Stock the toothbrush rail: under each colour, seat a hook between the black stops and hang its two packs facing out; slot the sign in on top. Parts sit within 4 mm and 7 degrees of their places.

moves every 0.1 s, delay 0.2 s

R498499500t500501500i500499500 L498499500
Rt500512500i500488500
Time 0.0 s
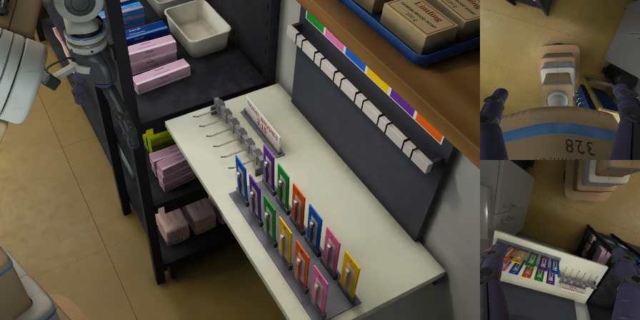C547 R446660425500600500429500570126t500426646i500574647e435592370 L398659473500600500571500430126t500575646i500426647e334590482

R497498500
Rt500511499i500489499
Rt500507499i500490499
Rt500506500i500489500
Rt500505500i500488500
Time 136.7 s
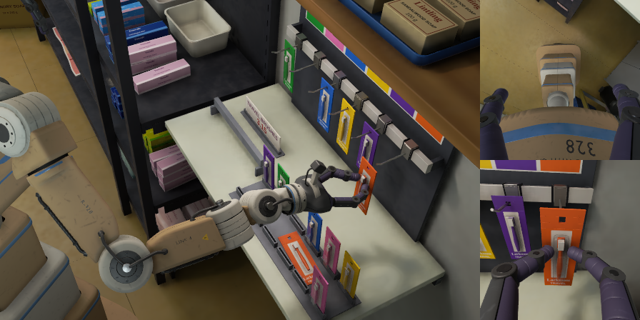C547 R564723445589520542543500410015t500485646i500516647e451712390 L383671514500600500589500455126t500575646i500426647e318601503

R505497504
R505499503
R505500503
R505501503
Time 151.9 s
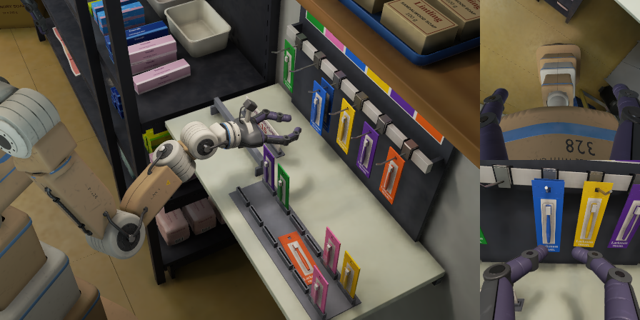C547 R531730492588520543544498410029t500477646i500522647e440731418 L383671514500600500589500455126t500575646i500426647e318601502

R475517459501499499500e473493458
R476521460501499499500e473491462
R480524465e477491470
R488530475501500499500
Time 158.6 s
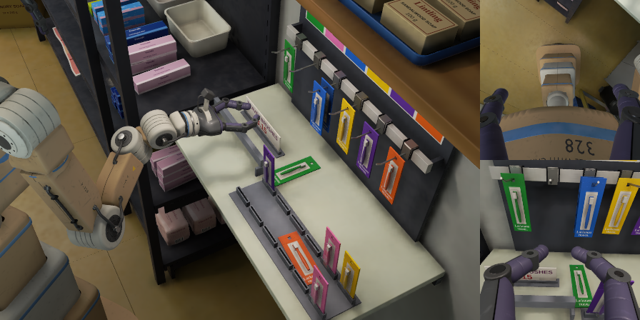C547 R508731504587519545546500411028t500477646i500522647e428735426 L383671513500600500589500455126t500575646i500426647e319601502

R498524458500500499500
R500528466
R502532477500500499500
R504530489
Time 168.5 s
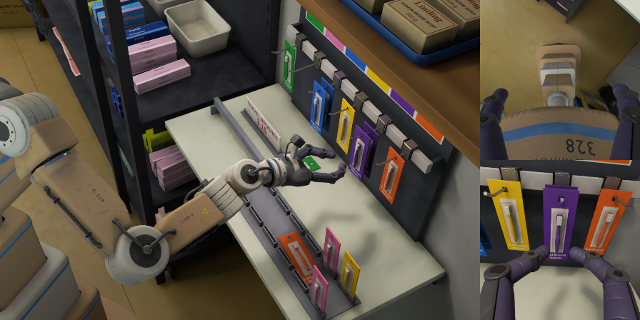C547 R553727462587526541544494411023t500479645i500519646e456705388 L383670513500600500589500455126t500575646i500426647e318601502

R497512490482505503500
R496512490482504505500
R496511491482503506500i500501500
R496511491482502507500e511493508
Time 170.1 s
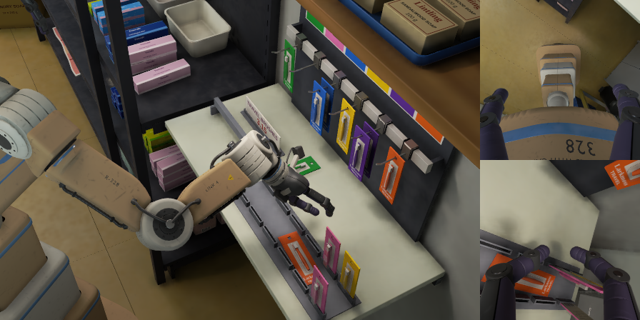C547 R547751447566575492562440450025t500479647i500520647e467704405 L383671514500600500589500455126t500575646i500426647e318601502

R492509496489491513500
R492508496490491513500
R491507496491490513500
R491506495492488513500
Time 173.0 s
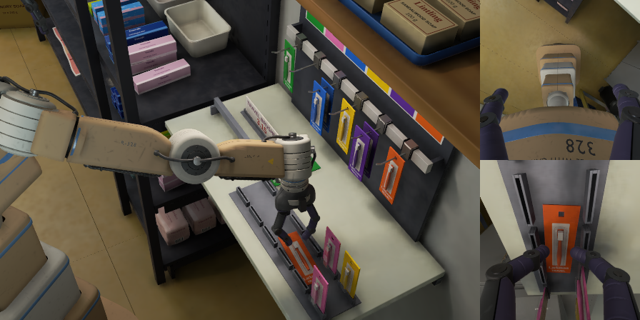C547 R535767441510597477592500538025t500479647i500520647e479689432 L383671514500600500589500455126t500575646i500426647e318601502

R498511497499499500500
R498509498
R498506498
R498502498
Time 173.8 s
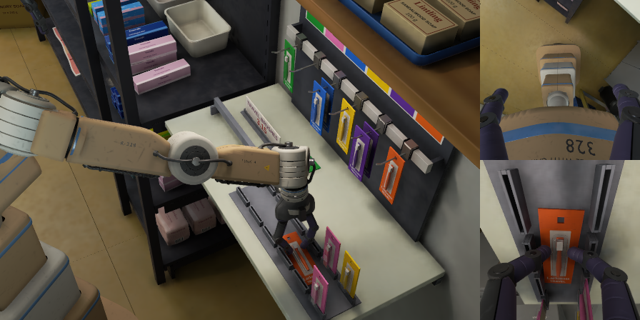C547 R536774440510597476592500539019t500481647i500517646e478691433 L383670514500600500589500455126t500575646i500426647e318601502

Rt500504500i500497501
Rt500503498i500497498
Rt500504498i500496498
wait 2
R496494502i500497499
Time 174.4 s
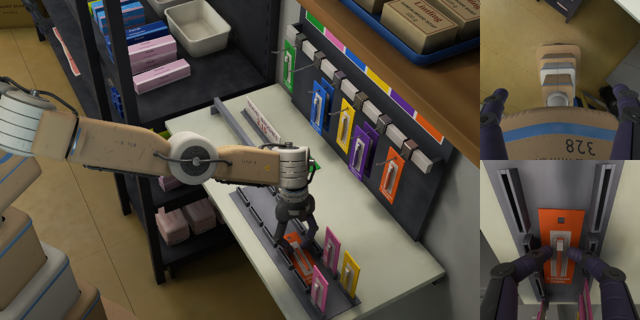C547 R536774440510597476592500539015t500483647i500515646e478691433 L383671514500600500589500455126t500575646i500426647e318601502

R494489506
R490482513
R488478518501501500500
R489478521502504498500
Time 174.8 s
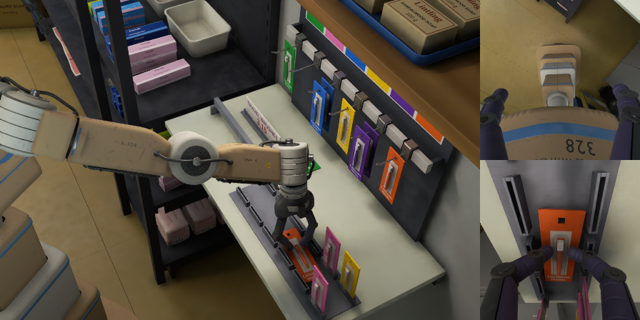C547 R535772442510597476592500539016t500484646i500516646e478691433 L383671514500600500589500455126t500575646i500426647e318601502

R492481520504509496500
R496487514506512494500
R499491508507515492500
R501494505507515492500
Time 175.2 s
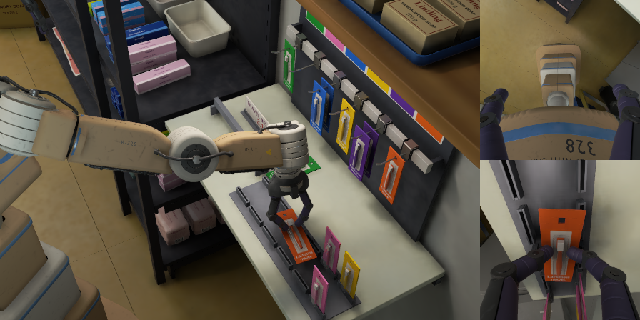C547 R532764450512597479595495531016t500484646i500516646e478690434 L383671514500600500589500455126t500575646i500426647e318601502

R502494505508515492500
R502493505508515491500
R503491504509515491500
R504491504509514491500
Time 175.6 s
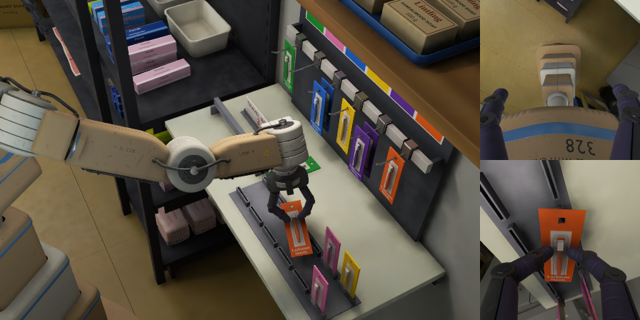C547 R534762453520597486598481508016t500484646i500516646e477694431 L383671514500600500589500455126t500575646i500426647e318601502

R505489503509514491500
R505489502509514491500
R506489502510513490500t500503499i500495498
R506488502511513490500
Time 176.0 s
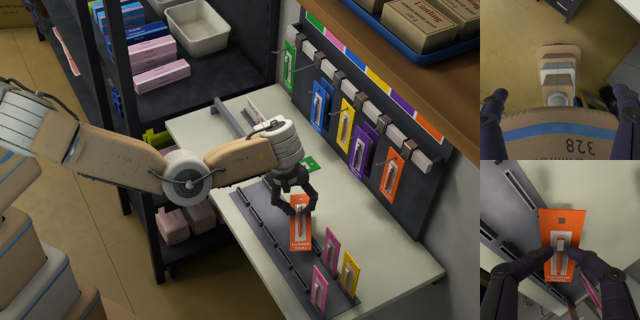C547 R537759455531595493594469485016t500484646i500516646e475698427 L383671514500600500589500455126t500575646i500426647e318601502

R505487501511512490500
R505485500511512490500
R505485499511511490500
R506485499512511490500
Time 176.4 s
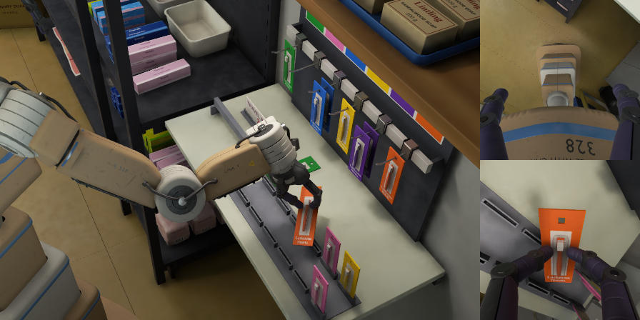C547 R540754456543590500584460463015t500484646i500516646e472703421 L383671514500600500589500455126t500575646i500426647e318601502

R506485499512510490500
R505483498513510490500
R505482496514509489500e489506476
R506481495514508489500
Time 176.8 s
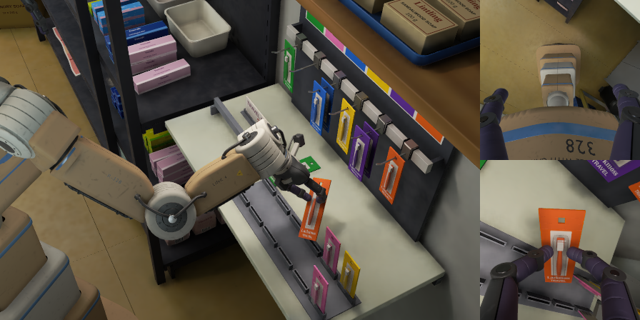C547 R544749456556582507570457443015t500484646i500516646e468707414 L383671514500600500589500455126t500575646i500426647e318601502

R506481494514507489500
R506481494515507490500
R506482493515506490500
R507481491516505490500
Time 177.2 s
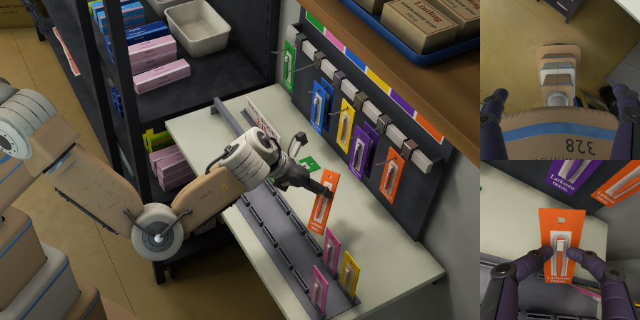C547 R547741454569571515556461427015t500484646i500516646e463710404 L383671514500600500589500455126t500575646i500426647e318601502

R507481489516503490500
R508481488516503490500e482505482
R508483488516502490500e484506487
R508485488515501491500e485507492
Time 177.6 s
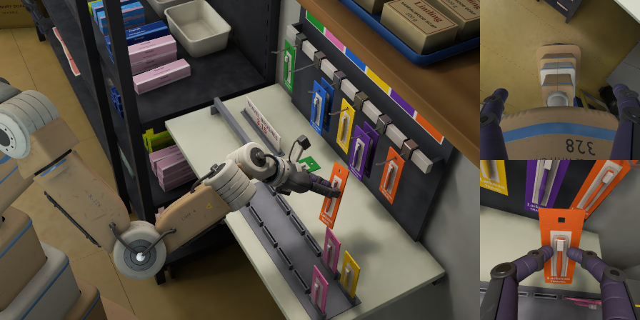C547 R551734451579556525547472416015t500484646i500516646e456713397 L383671514500600500589500455126t500575646i500426647e318601502

R508488489514500492500e488508496
R508489491513500493500
R508491491513499494500
R507491491513499494500
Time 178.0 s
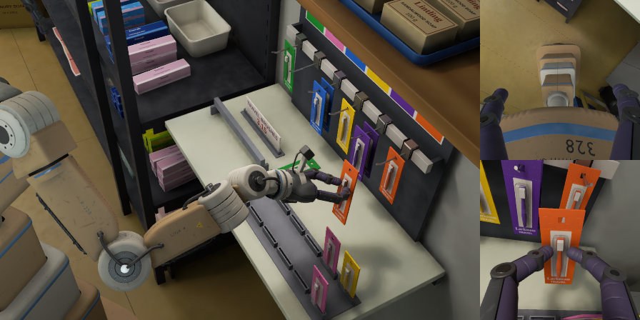C547 R556728447585540534543485411015t500484646i500516646e450715392 L383671514500600500589500455126t500575646i500426647e318601502

R507490491512499494500
R505493493509499495500
R503495495506499497500
R501496498504499498500
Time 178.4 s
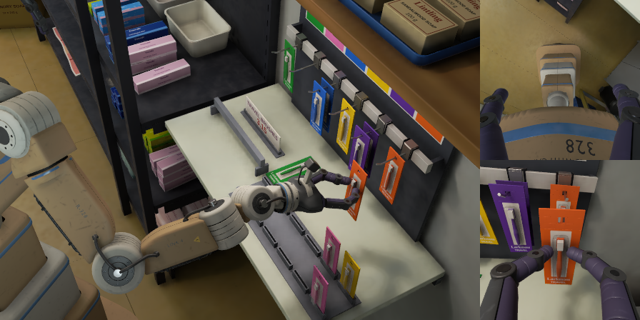C547 R559725443587526541543497410015t500484646i500516646e447718393 L383671514500600500589500455126t500575646i500426647e318601502

hold
hold
hold
hold
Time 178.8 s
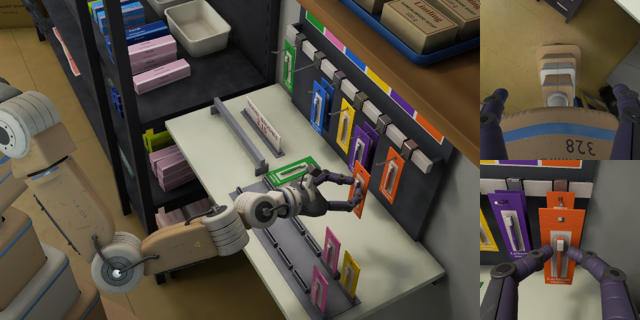C547 R560724443587522543545501410015t500484646i500516646e447719394 L383671514500600500589500455126t500575646i500426647e318601502

hold
R499499500
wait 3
R501495501
R505493502
R508493504
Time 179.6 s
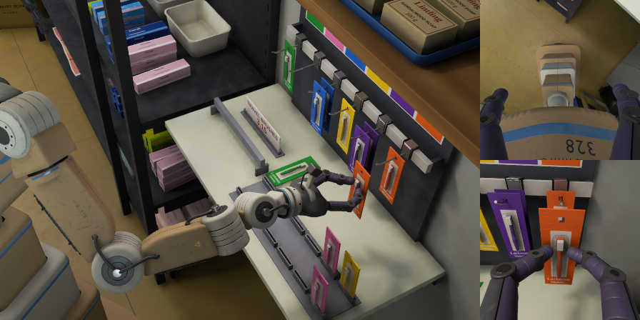C547 R561724443587522543544501410015t500484646i500516646e447719394 L383671514500600500589500455126t500575646i500426647e318601502

R509494505
R508496505
R507497504
R506498504
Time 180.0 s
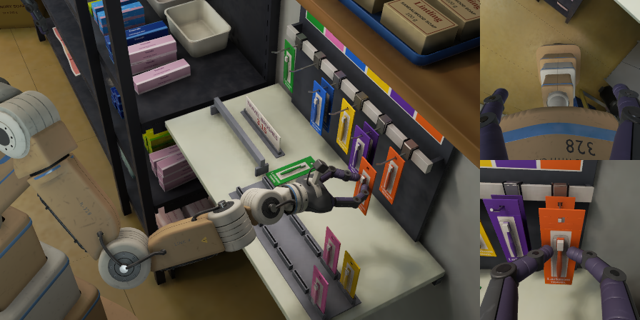C547 R564723444587522544545501410015t500484646i500516646e450717395 L383671514500600500589500455126t500575646i500426647e318601502

R506498504
R505499503
R506500503
R505501503
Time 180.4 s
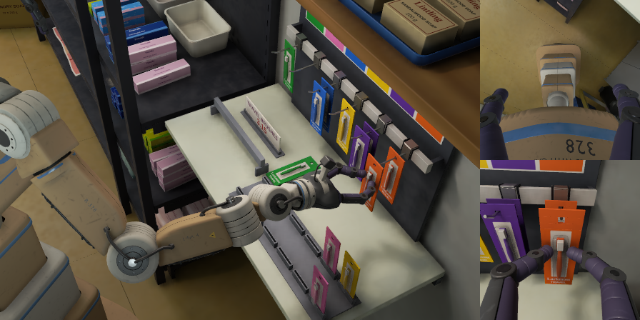C547 R568722446587522544545501410015t500484646i500516646e453716398 L383671514500600500589500455126t500575646i500426647e318601502

R505501504
R507500505
R510498506
R509498505
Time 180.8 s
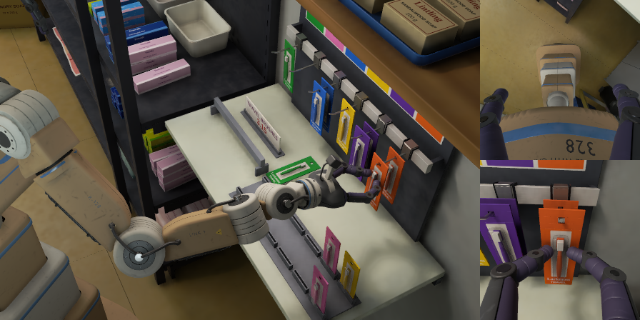C547 R571723448587522544545501410015t500484646i500516646e456715400 L383671514500600500589500455126t500575646i500426647e318601502

R506499503
hold
R499498500
hold
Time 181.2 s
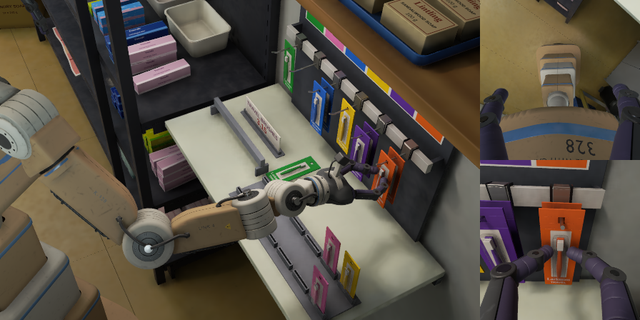C547 R575724450587522544545501410015t500484646i500516646e459713403 L383671514500600500589500455126t500575646i500426647e318601502

hold
R498499500
R498500500t500502499i500496499
R498500499t500501500i500499500
Rt500499500i500501500
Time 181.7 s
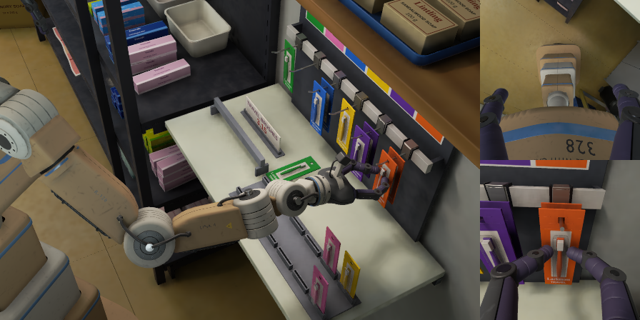C547 R575724450587522543544501410015t500484646i500516646e460713403 L383671514500600500589500455126t500575646i500426647e318601502

Rt500497500i500503500
Rt500495500i500505500
Rt500494499i500506500
Rt500496499i500503500
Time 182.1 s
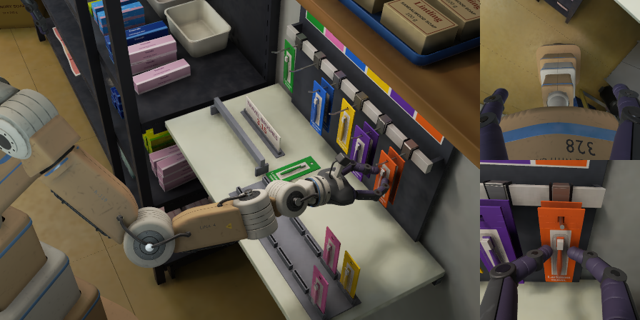C547 R575725450587522543544501410018t500482647i500517646e460713403 L383671514500600500589500455126t500575646i500426647e318601502

hold
hold
Rt500501500
hold
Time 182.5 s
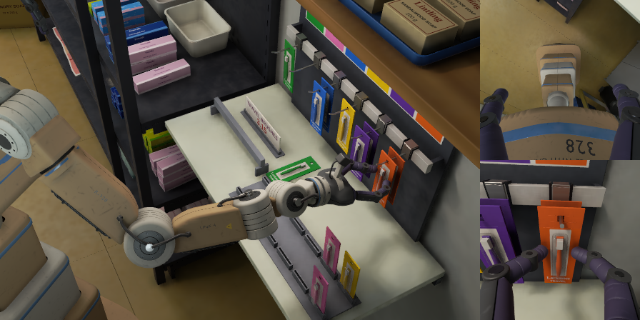C547 R575725450587522543544501410028t500477646i500522646e460713403 L383671514500600500589500455126t500575646i500426647e318601502

hold
R493498497
R485499494e491503489
R473501492499500501500e482508483
R463503493498499503500
R459509508496499507500t500503499i500495499
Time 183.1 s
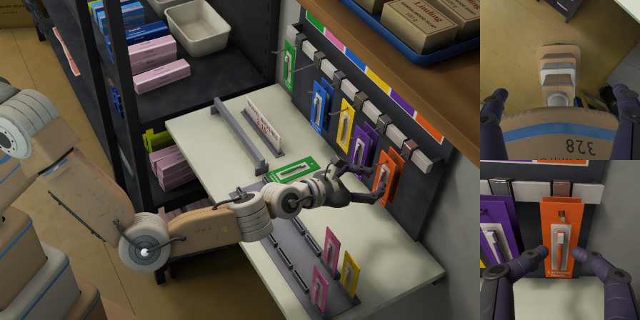C547 R571725449587523543544500410027t500478646i500522646e457714401 L383671514500600500589500455126t500575646i500426647e318601502

R460513525494499511500t500499500i500501500
R464515537493499513500t500502500i500496499
R466516539493499514500t500498501i500501501
R468517540493499514500t500502499i500496499e510501517
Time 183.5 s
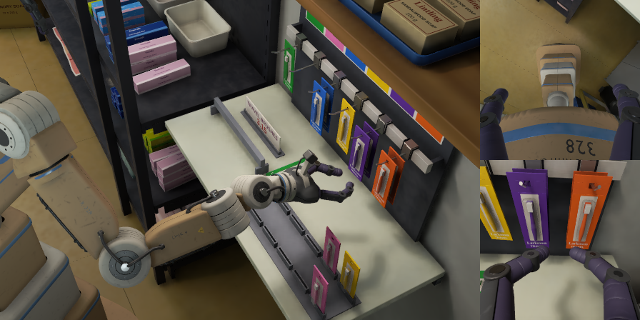C547 R555730454583536542545500411025t500479645i500520646e449719397 L383670514500600500589500455126t500575646i500426647e318601502

R470520540492499515500t500502499i500496499e514500523
R474522540492499516500t500501500i500501500e517499532
R478524541492499516500t500499501i500503501e517499542
R482527542492499517500
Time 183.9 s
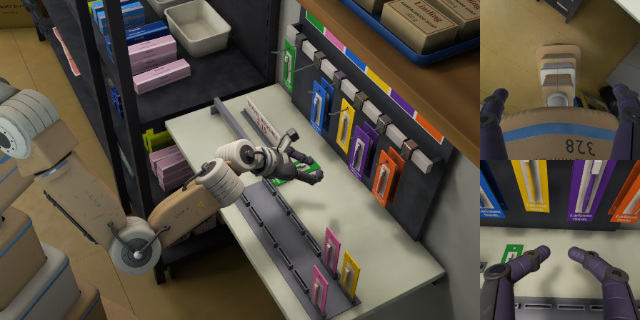C547 R543739471573556538546500411020t500480645i500517645e451720404 L383671514500600500589500455126t500575646i500426647e318601502

R486528541491499516500
R488528540492498515500
R490528536493498514500
R494528529495499510500
